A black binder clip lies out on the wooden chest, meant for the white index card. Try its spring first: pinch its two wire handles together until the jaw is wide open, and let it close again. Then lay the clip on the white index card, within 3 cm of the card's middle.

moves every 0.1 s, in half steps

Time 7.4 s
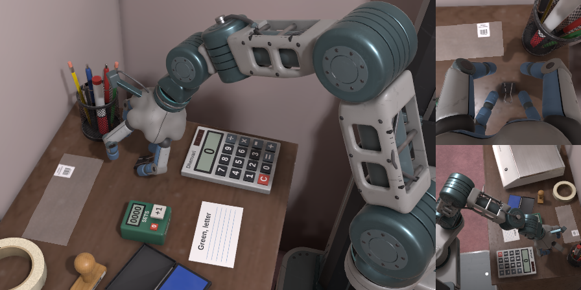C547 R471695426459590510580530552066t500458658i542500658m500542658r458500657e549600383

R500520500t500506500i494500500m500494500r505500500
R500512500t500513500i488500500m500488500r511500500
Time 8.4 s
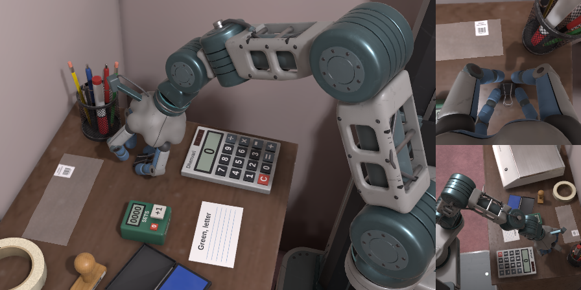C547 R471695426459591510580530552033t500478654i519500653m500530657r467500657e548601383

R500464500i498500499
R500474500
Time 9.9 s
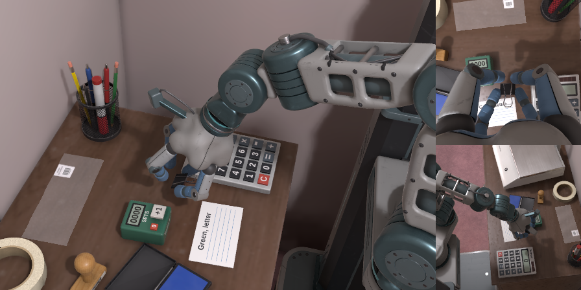C547 R492684402459590512582531549032t500479654i518500652m500530657r467500657e574593360

R553522439500502498500
R549530443500502498500
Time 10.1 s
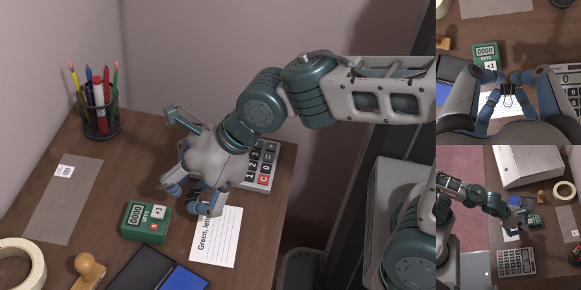C547 R498686396459590512582530549032t500479654i518500652m500530657r467500657e579592356

R538536456
R528538469
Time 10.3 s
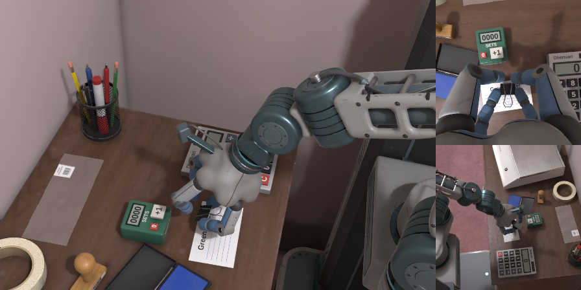C547 R503690390459590513582530548032t500479654i518500652m500530657r467500657e583592354

R515534483
R506528492
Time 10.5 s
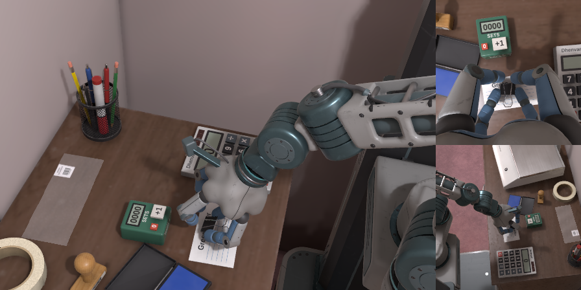C547 R505694388459590513582530548032t500479654i518500652m500530657r467500657e583592353

R502518498
R500510500
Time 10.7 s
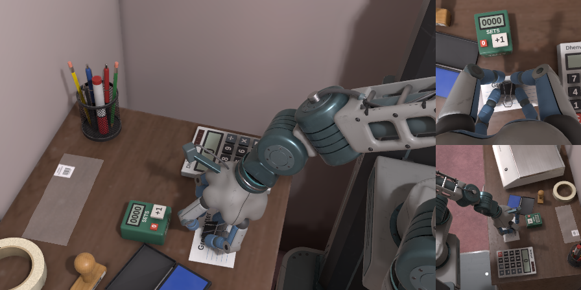C547 R505696388459591513582530548032t500479654i518500652m500530657r467500657e582592354

hold
hold
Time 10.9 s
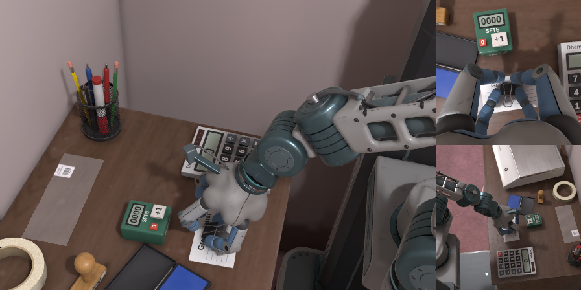C547 R505697388459591513582530548032t500479654i518500652m500530657r467500657e581592354

hold
Rt500499500
Rt500494501i506500502m500494497r507500497
R500498500t500485503i517500505m500505500r497500500
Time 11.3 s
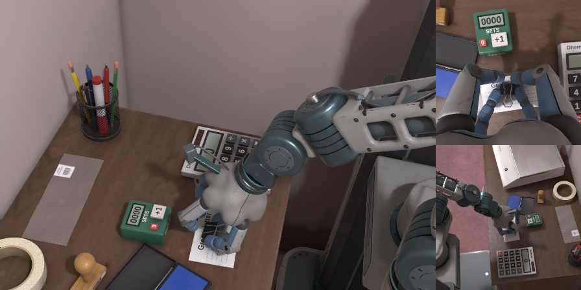C547 R505697388460591513582530548034t500477654i519500653m500530657r467500657e581592354

Rt500480503i524500505m500513501r490500501
Rt500484502m500513501r489500501
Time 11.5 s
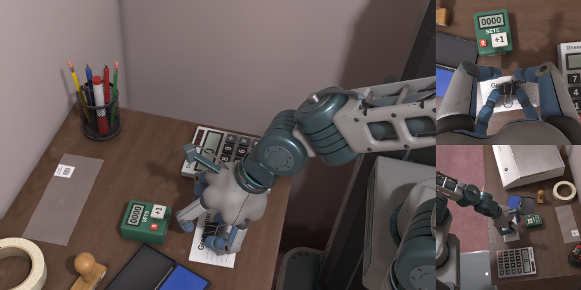C547 R505696388459591513582530548050t500466657i531500656m500535657r464500657e581592354

Ri512500501m500511500r490500500
Rm500506500r495500500
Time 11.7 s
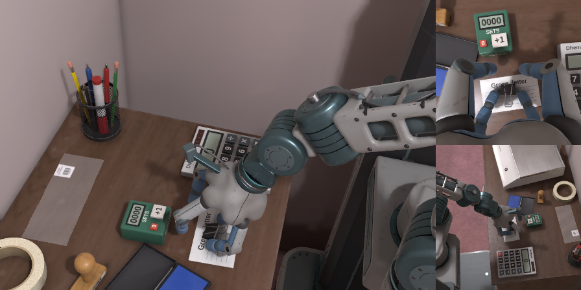C547 R505696388459590513582530548065t500458657i541500657m500541657r459500657e581592354

Rm500504500r496500500
Rm500503501
R500498500m500504501r497500501
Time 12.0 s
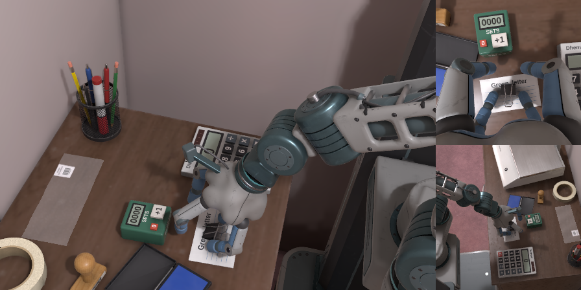C547 R505696388459591513582530548067t500457657i543500657m500543657r457500657e581592354

R500496500
R500490500r499500500
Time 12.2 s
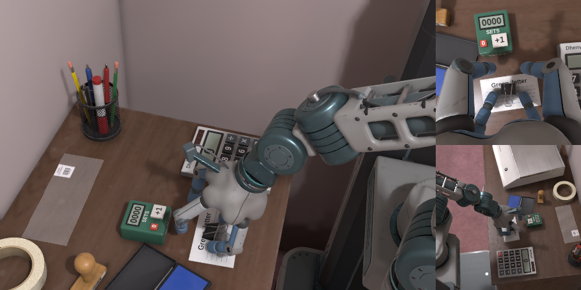C547 R505696388460591513582530548069t500457657i543500657m500545658r455500658e582592354

R500484500m500499500r501500500
R502472498
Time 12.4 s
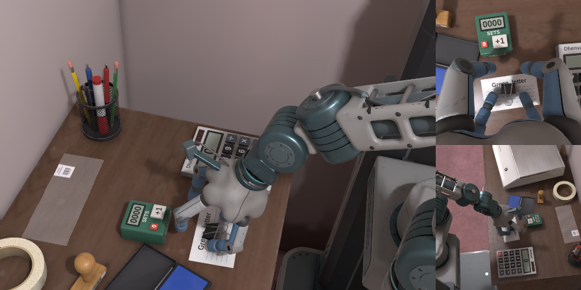C547 R505694388459591513582530548070t500457657i543500657m500546658r455500657e583592353

R506460498
R512446497r501500500
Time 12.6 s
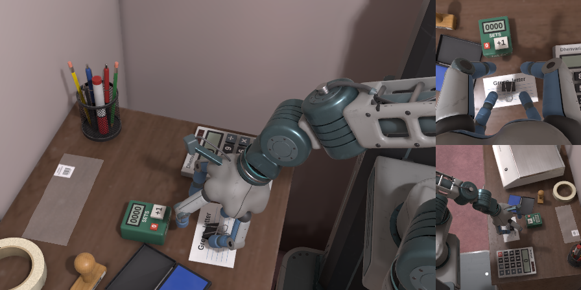C547 R505690388459590513582530548069t500457657i543500657m500545658r456500658e586592352

R518436495
R522436493
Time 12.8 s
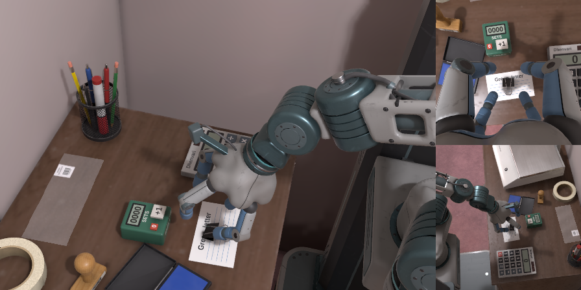C547 R507683387459590513582530548069t500457657i543500657m500544658r456500658e591592349

R522446493m500499500
R516468495
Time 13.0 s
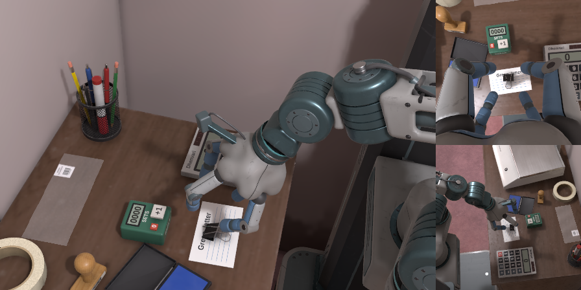C547 R510677386459590513582530548068t500457657i543500657m500544658r456500657e596593346

hold
hold
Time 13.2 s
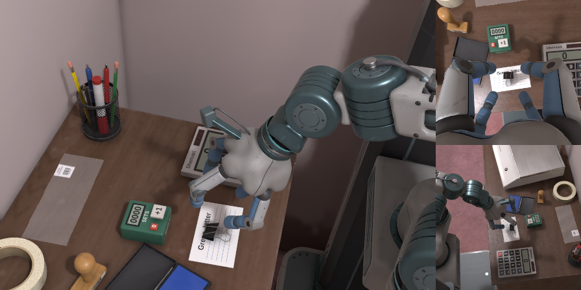C547 R511675386459590513582530548068t500457657i543500657m500544658r456500657e597593345

hold
hold
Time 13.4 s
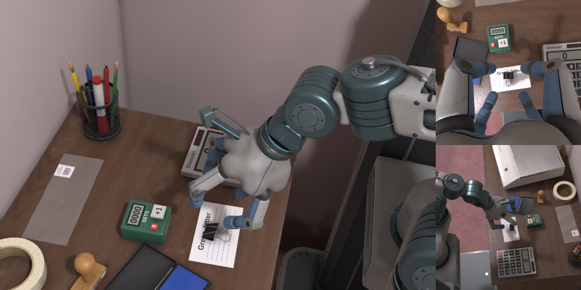C547 R511675386459591513582530548068t500457657i543500657m500544658r456500658e597593345

hold
hold
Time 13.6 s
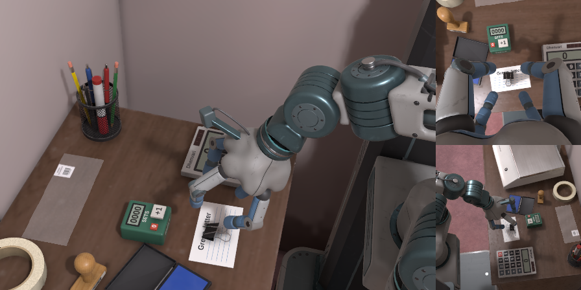C547 R511675386459591513582530548068t500457657i543500657m500544658r456500657e597593345

hold
hold
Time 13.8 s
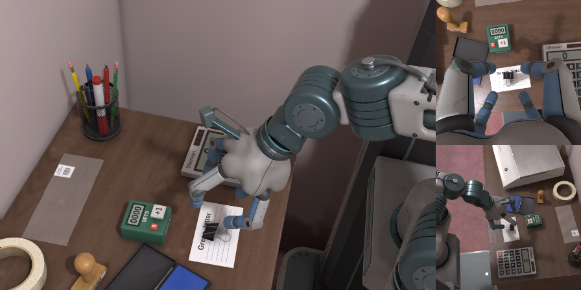C547 R511675386460591513582530548068t500457657i543500657m500544658r456500658e597593345

hold
hold
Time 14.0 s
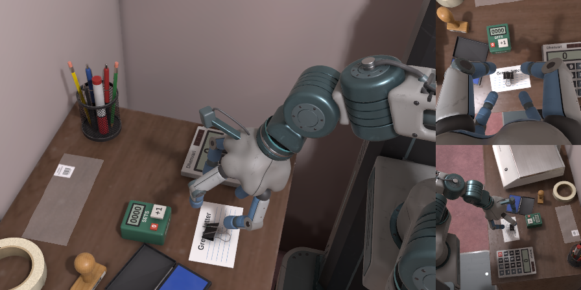C547 R511675386460591513582530548068t500457657i543500657m500544658r456500657e597593345

done
